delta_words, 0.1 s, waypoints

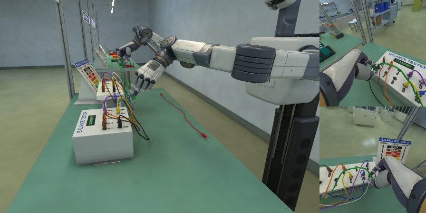R -217 145 1194, -17 91 -38, -94 -3 34, 1, tips 15 34 124, 16 57 126, 6 45 64, -10 43 57, -22 42 51. L -94 194 719, -47 88 6, 33 11 94, 0, tips 14 -36 125, 17 -57 126, 7 -45 63, -10 -43 56, -22 -42 51. Camera 421, 0 33 95, 100 0 0

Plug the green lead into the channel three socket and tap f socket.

R left 62 up 21 near 47 tipnear 15 cw 6 tipleft 1 close 1t502515495i503484494m500500501r499500499l501499501 L left 70 up 13 away 14 tipaway 11 ccw 9 tipleft 12t503482494i502517493m500500500r500501502l500500500
